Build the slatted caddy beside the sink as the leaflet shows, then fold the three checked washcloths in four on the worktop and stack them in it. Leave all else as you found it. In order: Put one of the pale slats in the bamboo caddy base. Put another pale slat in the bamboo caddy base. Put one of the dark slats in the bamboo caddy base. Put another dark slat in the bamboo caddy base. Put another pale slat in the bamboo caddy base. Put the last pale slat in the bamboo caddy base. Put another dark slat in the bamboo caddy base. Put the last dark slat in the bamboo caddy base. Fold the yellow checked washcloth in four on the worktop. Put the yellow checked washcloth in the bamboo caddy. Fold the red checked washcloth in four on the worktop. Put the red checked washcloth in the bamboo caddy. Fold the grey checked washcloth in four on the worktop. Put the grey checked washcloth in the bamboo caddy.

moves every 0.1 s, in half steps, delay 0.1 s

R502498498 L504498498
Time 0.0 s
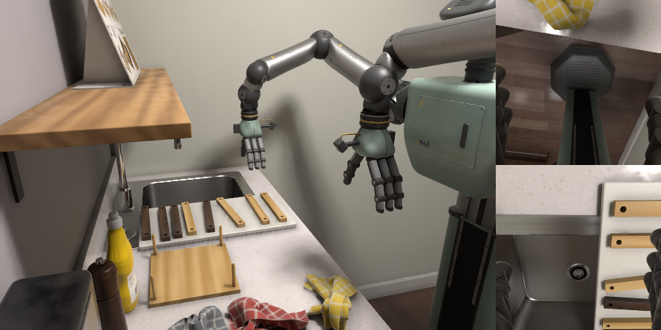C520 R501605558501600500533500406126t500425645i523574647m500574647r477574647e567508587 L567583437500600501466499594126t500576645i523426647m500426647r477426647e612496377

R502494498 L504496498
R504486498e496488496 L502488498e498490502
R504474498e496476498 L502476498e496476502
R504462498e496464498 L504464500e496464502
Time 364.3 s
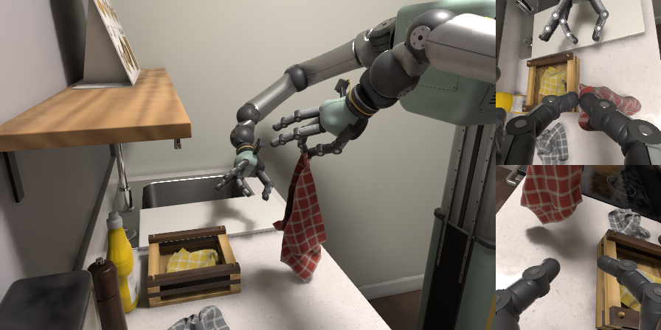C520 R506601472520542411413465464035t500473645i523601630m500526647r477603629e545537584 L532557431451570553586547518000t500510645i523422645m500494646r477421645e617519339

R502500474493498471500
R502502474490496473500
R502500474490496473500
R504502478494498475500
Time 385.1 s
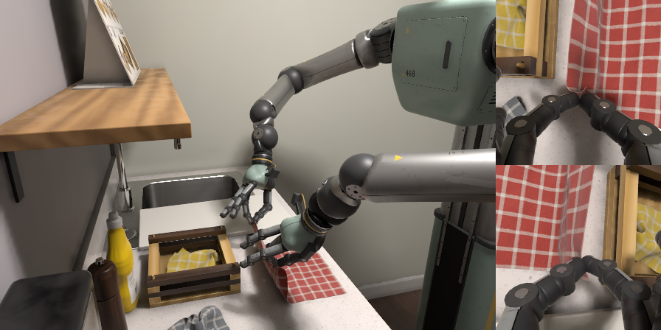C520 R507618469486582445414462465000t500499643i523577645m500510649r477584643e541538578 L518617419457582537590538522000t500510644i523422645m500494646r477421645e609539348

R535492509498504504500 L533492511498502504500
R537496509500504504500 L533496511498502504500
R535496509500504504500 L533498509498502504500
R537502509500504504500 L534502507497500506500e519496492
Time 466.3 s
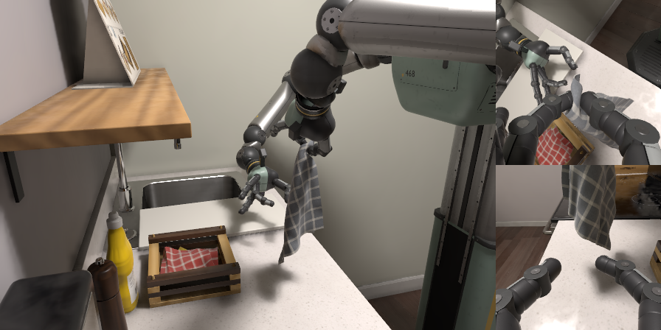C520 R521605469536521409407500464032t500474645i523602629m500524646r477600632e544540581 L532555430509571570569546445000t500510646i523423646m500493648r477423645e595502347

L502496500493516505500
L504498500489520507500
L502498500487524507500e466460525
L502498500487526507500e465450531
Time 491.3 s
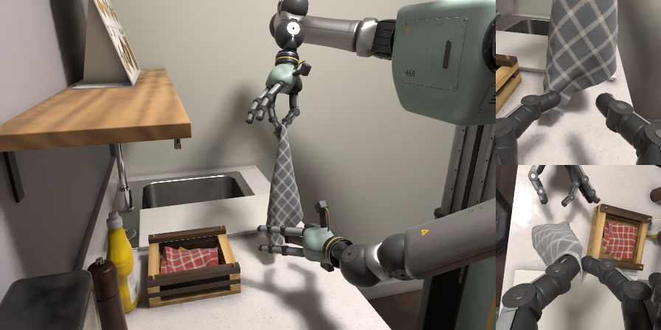C520 R521553470490589457416469456000t500493646i523578645m500509648r477578645e532492573 L531610439464521591593500537032t500526645i523399631m500476646r477399631e613542347

L511488485
L512488483
L509488485
L509488487
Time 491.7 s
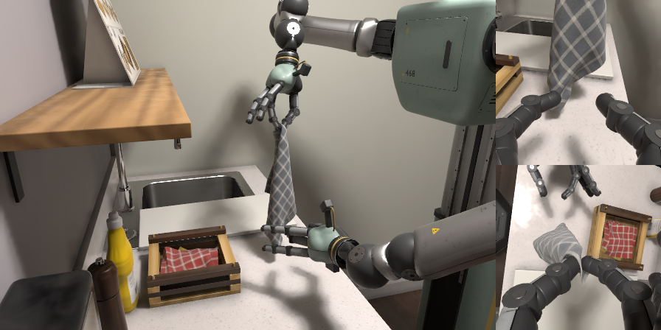C520 R521553470490589457416469456000t500493646i523578645m500509648r477578645e532492573 L533608436464521591593500537032t500526645i523399631m500476646r477399631e615540346

L509490489
L507492493
L504494496
hold
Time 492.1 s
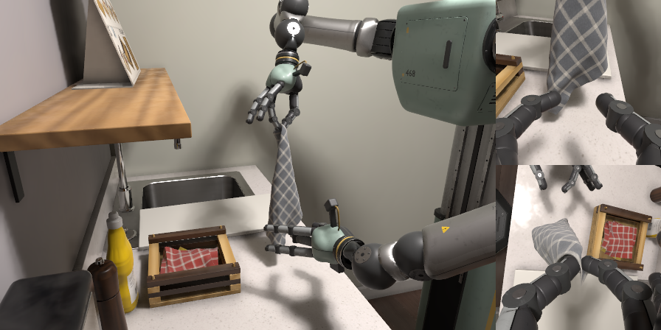C520 R521553469490590457416469456000t500493646i523578645m500509648r477578645e532492573 L534606433464521591593500537032t500526645i523399631m500476646r477399631e617538344

hold
hold
hold
hold
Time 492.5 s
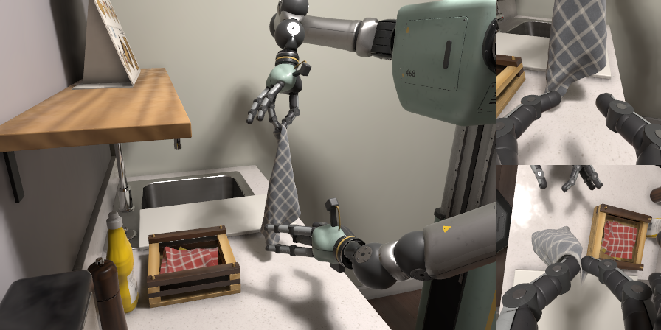C520 R521553469490590457416469456000t500493646i523578645m500509648r477578645e532492573 L534605433464521591593500536032t500526645i523399631m500476646r477399631e617538344

hold
hold
hold
hold
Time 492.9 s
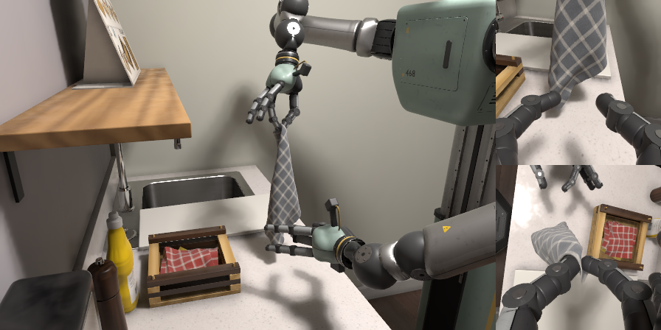C520 R521553469490590457416469456000t500493646i523578645m500509648r477578645e532492573 L534606433464521591593500536032t500526645i523399631m500476646r477399631e617538344

hold
hold
hold
hold
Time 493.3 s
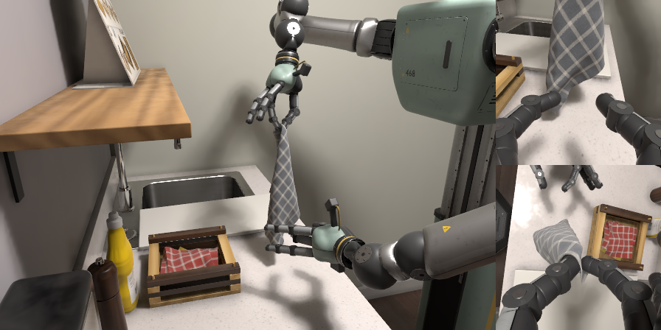C520 R521553469490590457416469456000t500493646i523578645m500509648r477578645e532492573 L534606433464521591593500536032t500526645i523399631m500476646r477399631e617538344

hold
hold
hold
hold
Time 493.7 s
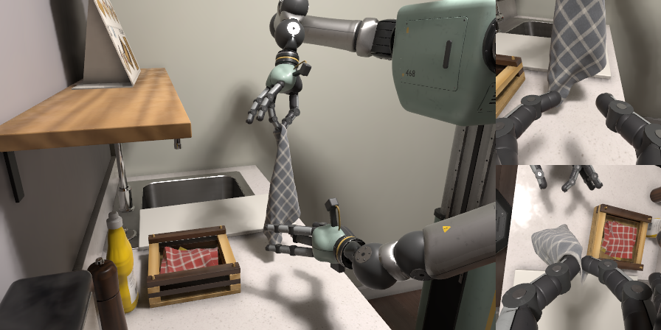C520 R521553469490590457416469456000t500493646i523578645m500509648r477578645e532492573 L534606433464521591593500536032t500526645i523399631m500476646r477399631e617538344

hold
hold
hold
hold
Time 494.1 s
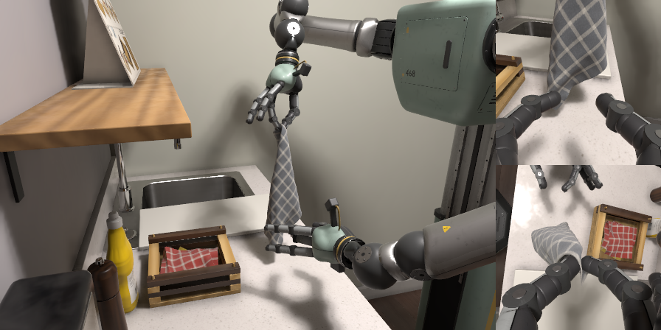C520 R521553469490590457416469456000t500493646i523578645m500509648r477578645e532492573 L534606433464521591593500536032t500526645i523399631m500476646r477399631e617538344

hold
hold
hold
hold
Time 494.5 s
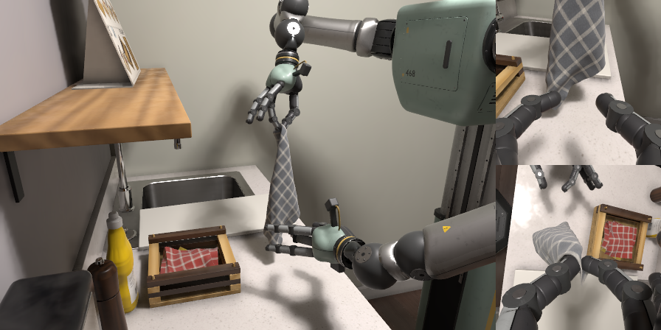C520 R521553469490590457416469456000t500493646i523578645m500509648r477578645e532492573 L534606433464521591593500536032t500526645i523399631m500476646r477399631e617538344

hold
hold
hold
hold
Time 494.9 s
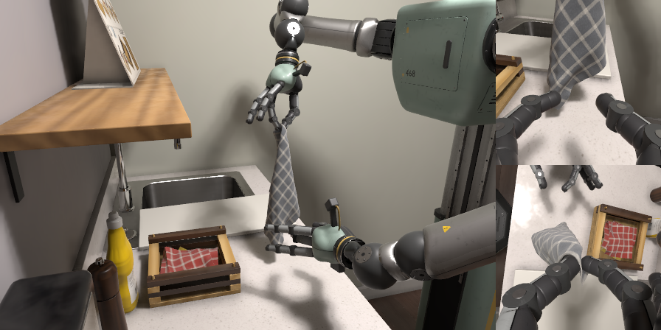C520 R521553469490590457416469456000t500493646i523578645m500509648r477578645e532492573 L534606433464521591593500536032t500526645i523399631m500476646r477399631e617538344

hold
hold
hold
hold
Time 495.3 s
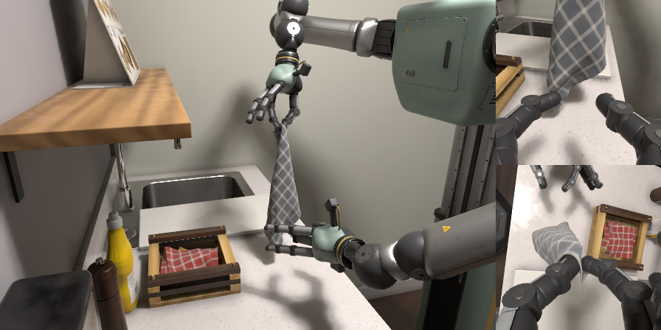C520 R521553469490590457416469456000t500493646i523578645m500509648r477578645e532492573 L534606433464521591593500536032t500526645i523399631m500476646r477399631e617538344

hold
hold
hold
hold
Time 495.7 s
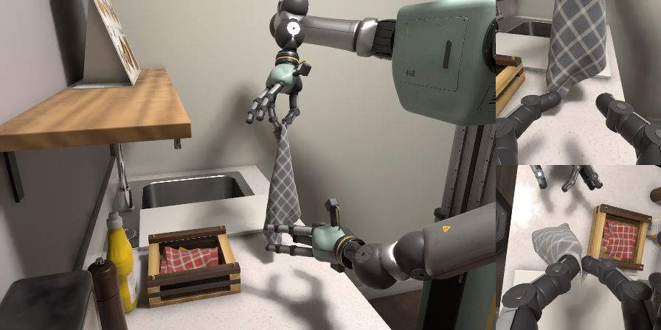C520 R521553469490590457416469456000t500493646i523578645m500509648r477578645e532492573 L534606433464521591593500536032t500526645i523399631m500476646r477399631e617538344

hold
hold
hold
hold
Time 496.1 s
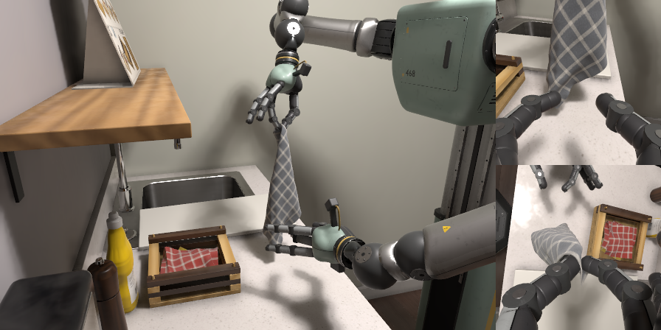C520 R521553469490590457416469456000t500493646i523578645m500509648r477578645e532492573 L534606433464521591593500536032t500526645i523399631m500476646r477399631e617538344

hold
hold
hold
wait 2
R502498502500496502500
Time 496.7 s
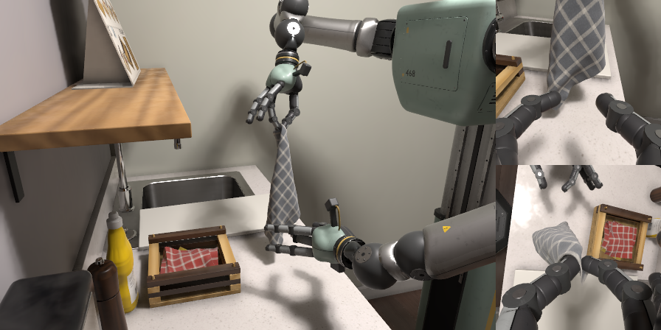C520 R521553469490590457416469456000t500493646i523578645m500509648r477578645e532492573 L534606433464521591593500536032t500526645i523399631m500476646r477399631e617538344

R502498502500492504500
R502498502501488506500
R504498502501484508500
R504498502503480510500
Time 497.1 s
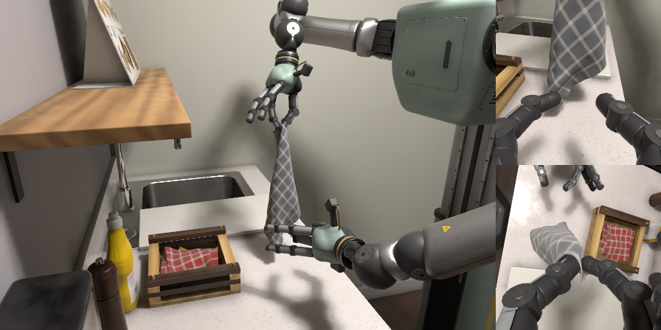C520 R521553470490589456420466450000t500493646i523578645m500509648r477578645e532493574 L534606433464521591593500536032t500526645i523399631m500476646r477399631e617538344

R502498502503476512500
R502498500503468514500
R502500500504464518500
R502498502504460520500
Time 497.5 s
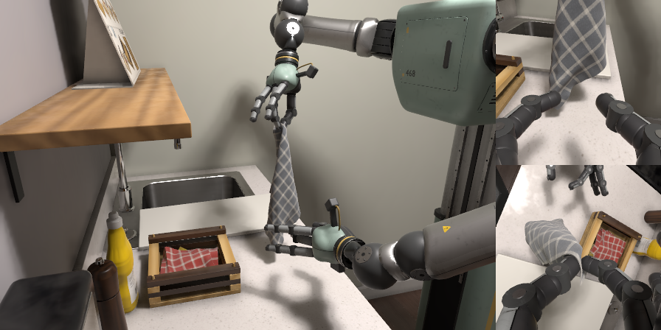C520 R521553470490589456436461434000t500493646i523578645m500509648r477578645e532492574 L534606433464521591593500536032t500526645i523399631m500476646r477399631e617538344

R504498502506458521500
R504498502506456523500
R502498500506456523500e500492502
R502498502504456522500 Le492498501
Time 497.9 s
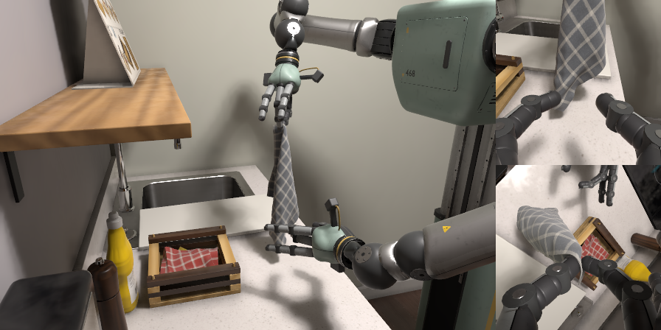C520 R522553470490589457467456417000t500493646i523578645m500509648r477578645e532492574 L534606433464521591593500536032t500526645i523399631m500476646r477399631e617538344

R502498502504456522500
R502498502506456521500
R502500502506456521500
R502498500504456522500
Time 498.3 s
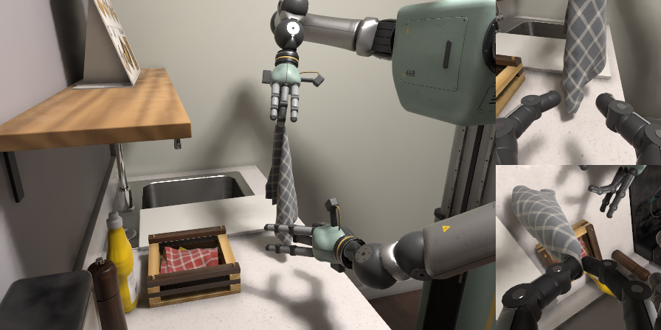C520 R521553470490590457508457410000t500494646i523578645m500509648r477578645e533490574 L534606433464521591593500536032t500526645i523399631m500476646r477399631e617537344

R504498500504456522500
R504498502506456523500
R504500502506456523500
R502500502506456523500e500494500
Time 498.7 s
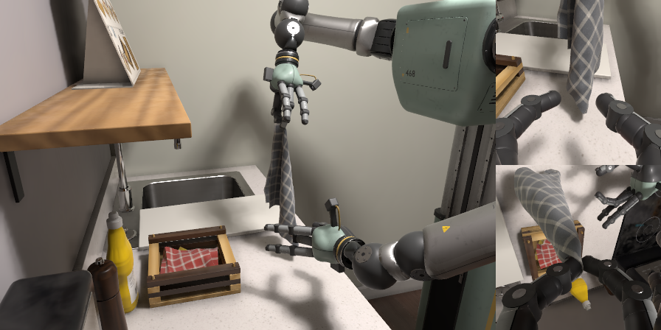C520 R521553470490589457540464416000t500494645i523578645m500510648r477578645e533490574 L534606433464521591593500536032t500526645i523399631m500476646r477399631e617537344

R502498502504456522500
R502498502504456522500
R502498502506456521500
R502498500506456523500
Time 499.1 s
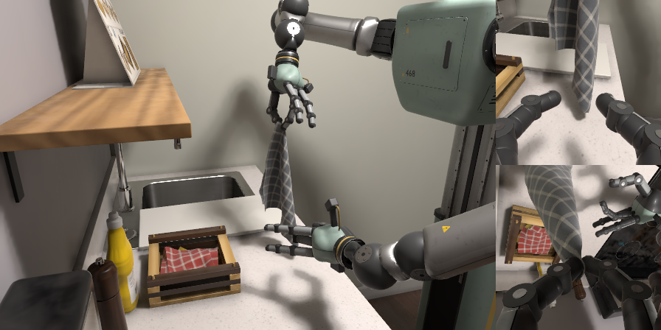C520 R521553470490589456570476433000t500495645i523578645m500510648r477578645e533489574 L534606433464521591593500536032t500526645i523399631m500476646r477399631e617537344

R504498500504456522500e502492498
R504498502504456522500
R502498502506458521500
R502500502506456521500
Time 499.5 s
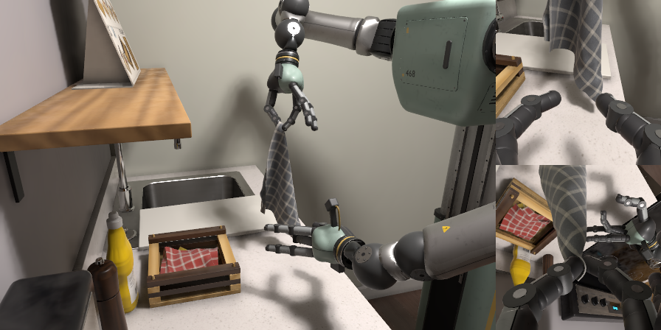C520 R521553470489589456591491460000t500495645i523578645m500510648r477578645e534488575 L534606433464521591593500536032t500526645i523399631m500476646r477399631e617537344

R502500500506456523500
R502498502504456522500
R504498502504456522500
R504500502504460520500t500524484
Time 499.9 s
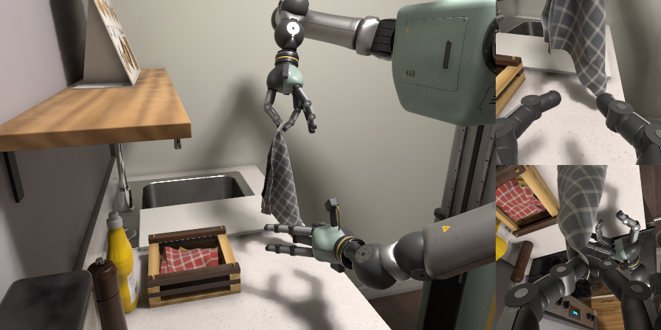C520 R521553470490589456599508492000t500499643i523578645m500510649r477578645e533487574 L534606433464521591593500536032t500526645i523399631m500476646r477399631e617537344

R502498500506462519500e499490494
R502498500505466516500t500523485
R502498500503472514500
R502500502503478512500
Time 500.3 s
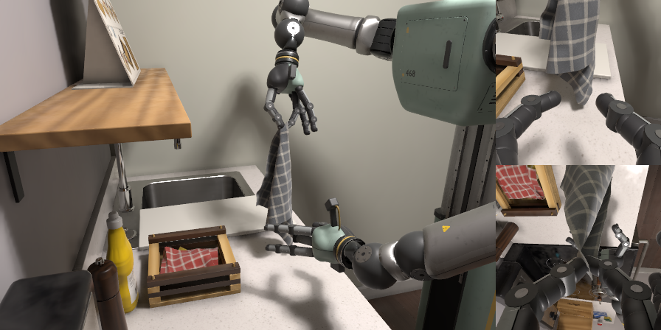C520 R522553469490589456596521520000t500500643i523578645m500510649r477578645e534486574 L534606433464521591593500536032t500526645i523399631m500476646r477399631e617537344

R502500504503482508500
R504498502501488506500
R504498502500492504500
hold
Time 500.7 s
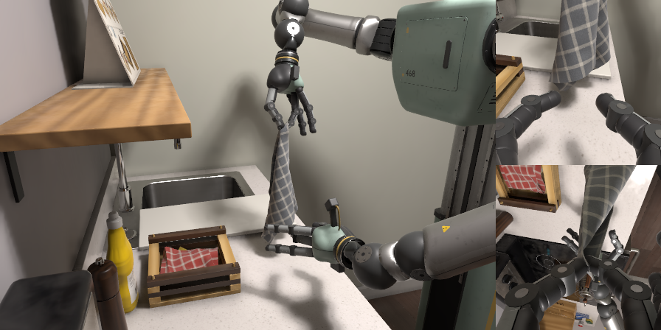C520 R521553470490589457591526531000t500500643i523578645m500510649r477578645e534486574 L534606433464521591593500536032t500526645i523399631m500476646r477399631e617537344

hold
hold
hold
hold
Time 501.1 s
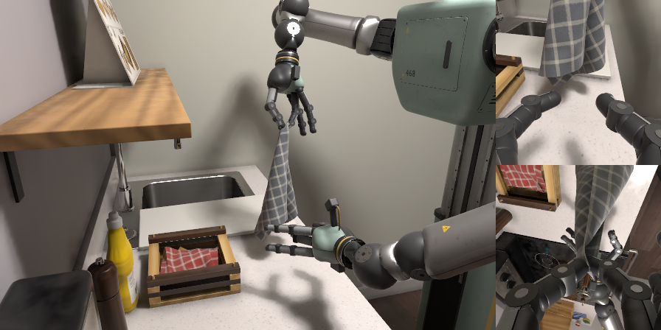C520 R522553470490589456591526533000t500500642i523578645m500511649r477578645e534486575 L534606433464521591593500536032t500526645i523399631m500476646r477399631e617537344

hold
hold
hold
hold
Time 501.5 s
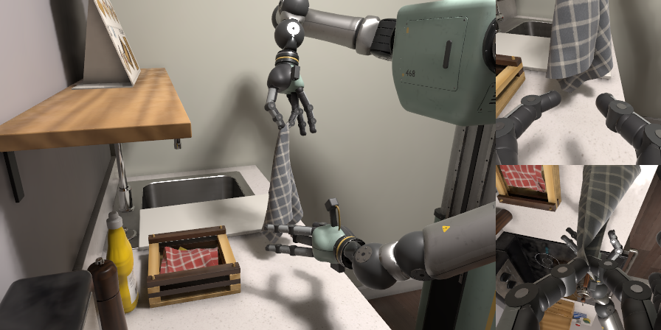C520 R522553470490589456591526533000t500500642i523578645m500511649r477578645e534486575 L534606433464521591593500536032t500526645i523399631m500476646r477399631e617537344

hold
hold
hold
hold
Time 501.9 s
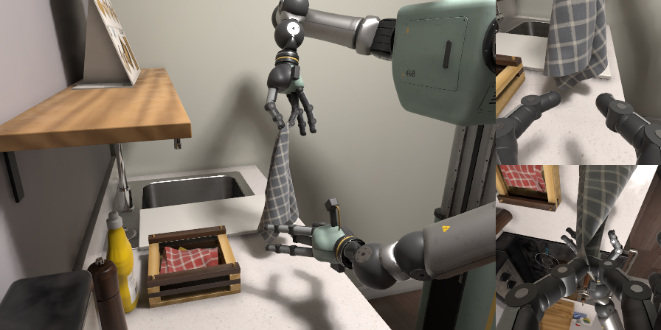C520 R522553470490589456591526532000t500500642i523578645m500511649r477578645e534486575 L534606433464521591593500536032t500526645i523399631m500476646r477399631e617537344

hold
hold
hold
hold
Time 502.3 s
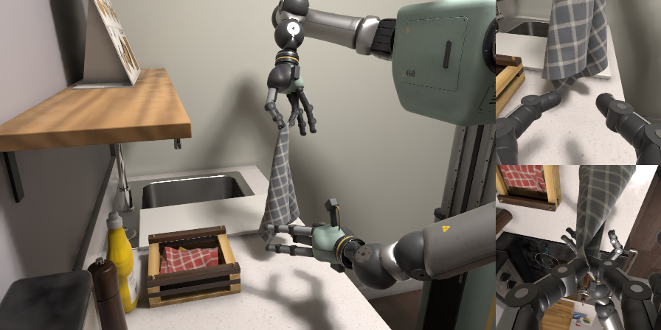C520 R522553470490589456591526532000t500500642i523578645m500511649r477578645e534486575 L534606433464521591593500536032t500526645i523399631m500476646r477399631e617537344

hold
hold
hold
hold
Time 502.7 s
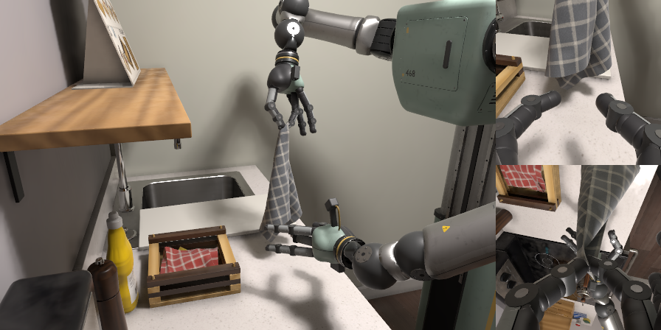C520 R522553470490589456591526533000t500500642i523578645m500511649r477578645e534486575 L534606433464521591593500536032t500526645i523399631m500476646r477399631e617537344

hold
hold
hold
hold
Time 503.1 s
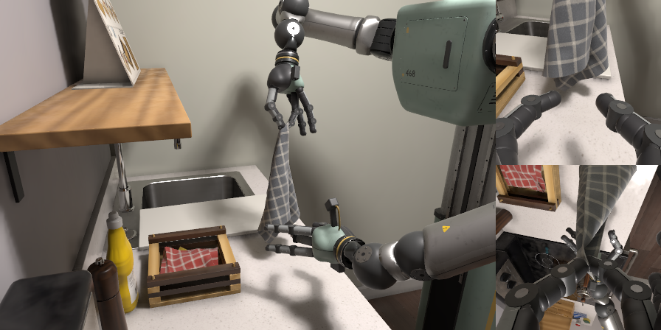C520 R522553470490589456591526533000t500500642i523578645m500511649r477578645e534486575 L534606433464521591593500536032t500526645i523399631m500476646r477399631e617537344

hold
hold
hold
hold
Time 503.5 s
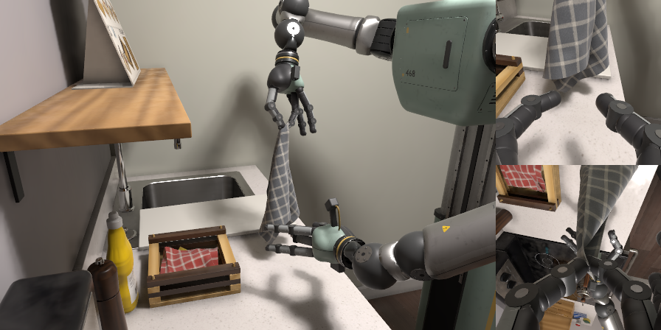C520 R522553470490589456591526533000t500500642i523578645m500511649r477578645e534486575 L534606433464521591593500536032t500526645i523399631m500476646r477399631e617537344

hold
hold
hold
hold
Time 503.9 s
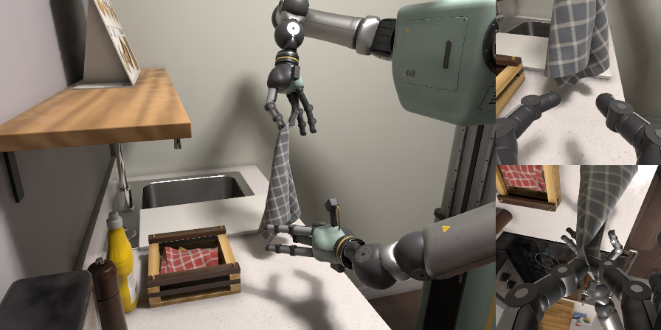C520 R522553470490589456591526533000t500500642i523578645m500511649r477578645e534486575 L534606433464521591593500536032t500526645i523399631m500476646r477399631e617537344

hold
hold
hold
hold
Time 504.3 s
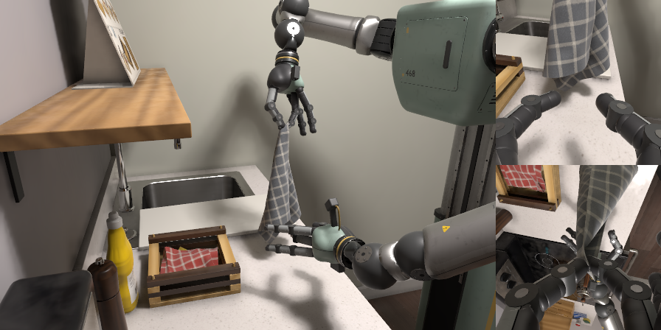C520 R522553470490589456591526533000t500500642i523578645m500511649r477578645e534486575 L534606433464521591593500536032t500526645i523399631m500476646r477399631e617537344

hold
hold
hold
hold
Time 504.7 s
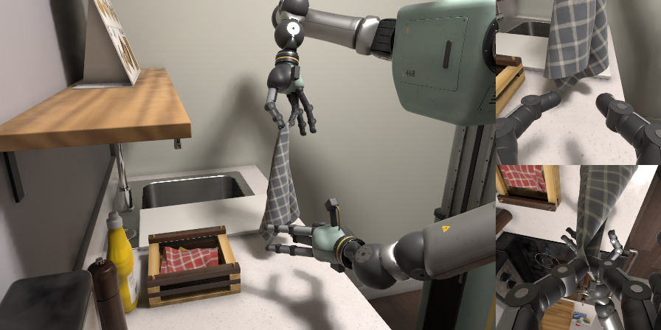C520 R522553470490589456591526533000t500500642i523578645m500511649r477578645e534486575 L534606433464521591593500536032t500526645i523399631m500476646r477399631e617537344

hold
hold
hold
hold
hold
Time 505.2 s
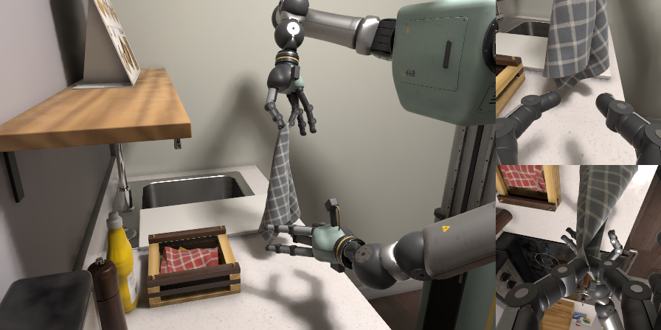C520 R522553470490589456591526533000t500500642i523578645m500511649r477578645e534486575 L534606433464521591593500536032t500526645i523399631m500476646r477399631e617537344

hold
hold
hold
hold
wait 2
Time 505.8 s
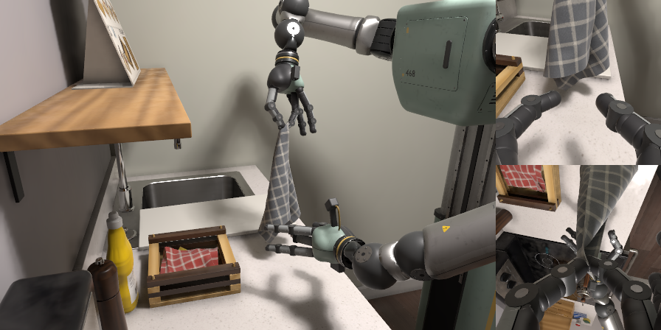C520 R522553470490589456591526533000t500500642i523578645m500511649r477578645e534486575 L534606433464521591593500536032t500526645i523399631m500476646r477399631e617537344

hold
hold
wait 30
R502498502500502500500
R502498502500506500500
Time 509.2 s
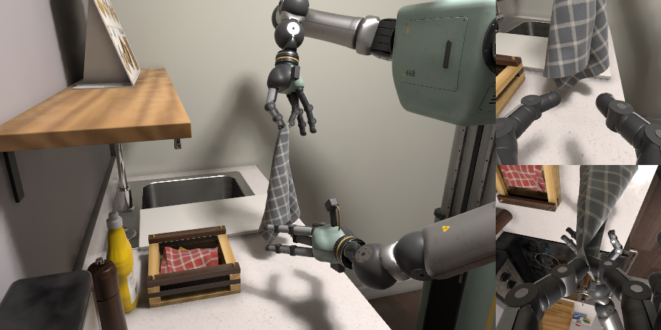C520 R522553470490589456591526533000t500500642i523578645m500511649r477578645e534486575 L534606433464521591593500536032t500526645i523399631m500476646r477399631e617537344

R502498502500510500500
R500498502502512500500
R500498502502518500500
R500500502500522500500
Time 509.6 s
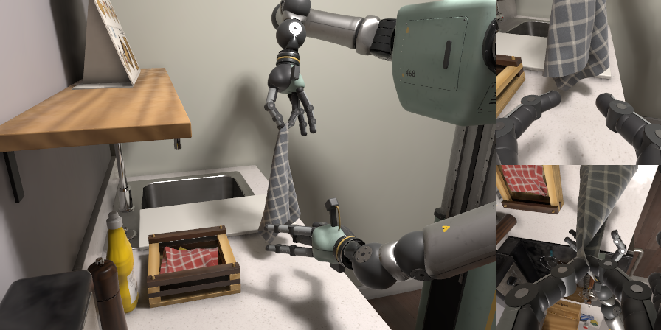C520 R521553470487590458593526527000t500500642i523578645m500511649r477578645e534486574 L534606433464521591593500536032t500526645i523399631m500476646r477399631e617537344

R500500502500526500500
R500498502500530500500
R498498502502532500500e492482473
R498500502502536500500
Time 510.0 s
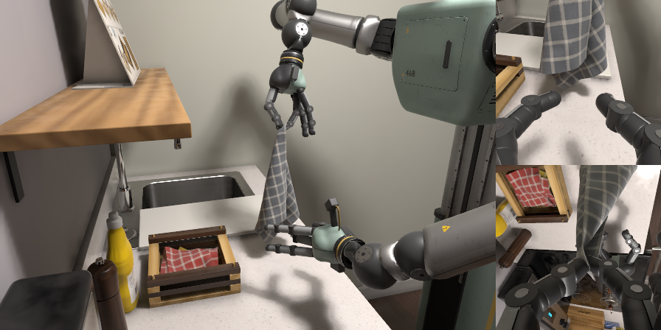C520 R520553470479590461596526508000t500500642i523578645m500511649r477578645e533484571 L534606433464521591593500536032t500526645i523399631m500476646r477399631e617537344

R498500500500536498500e497468468
R498498502500536498500e501458466
R498498504502538500500e502454460
R500500502502538500500e502454456
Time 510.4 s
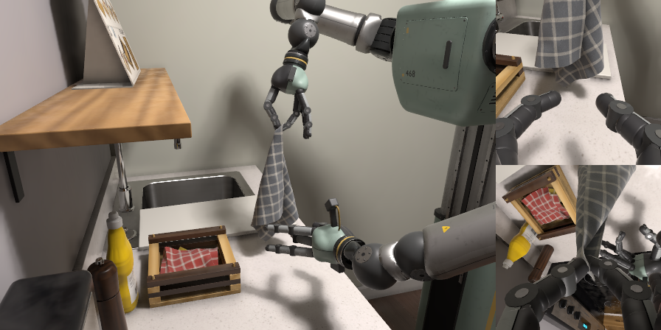C520 R519553470471590469595525483000t500500642i523578645m500510649r477578645e532477564 L534606433464521591593500536032t500526645i523399631m500476646r477399631e617537344

R498500500500536498500e506454454
R496498502500536498500e508454455
R496498504500538498500e510456453
R498500504500538498500e510460451
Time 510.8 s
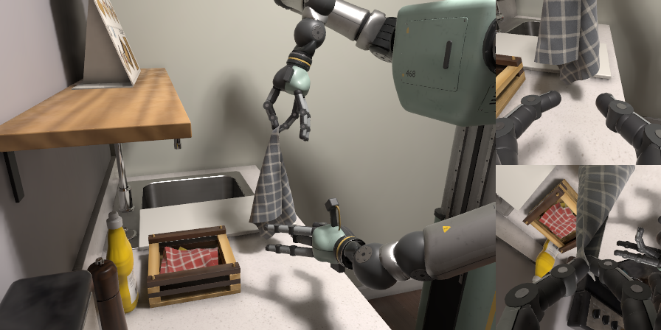C520 R518553470464591479587524457000t500500642i523578645m500511649r477578645e533467555 L534605433464521591593500536032t500526645i523399631m500476646r477399631e617537344

R498500502500536498500
R498498502500536498500e508472453
R496500504500538498500e517464449
R496498502500536500500e519464449
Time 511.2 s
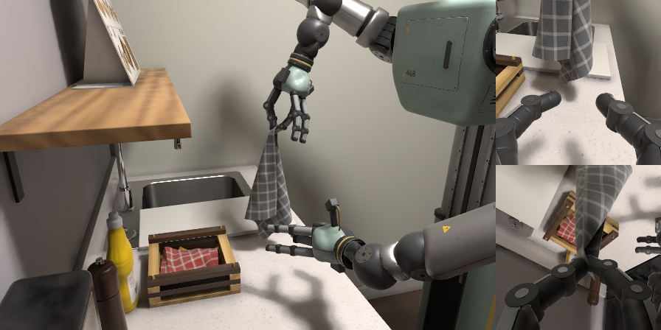C520 R517553471461591489572523435000t500500642i523578645m500511649r477578645e535460545 L534606433464521591593500536032t500526645i523399631m500476646r477399631e617537344

R498500502500534498500e516472455
R498498504500532498500
R496498504500528498500
R498500504500522498500e508490473
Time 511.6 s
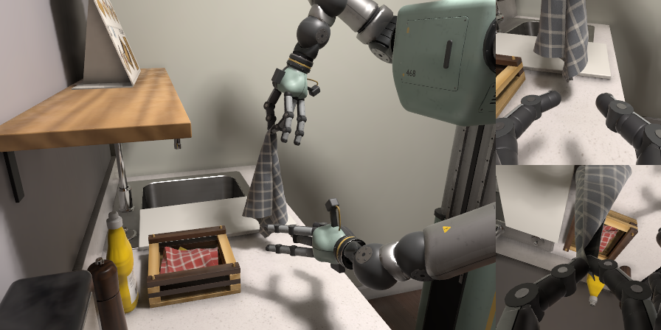C520 R515553471460592500553523418000t500500642i523578645m500511649r477578645e539453535 L534606432464521591593500536032t500526645i523399631m500476646r477399631e617537344

R498500504500518500500e514482473
R500498504500516500500
R502498502500512500500e505496486
R500498502500508500500
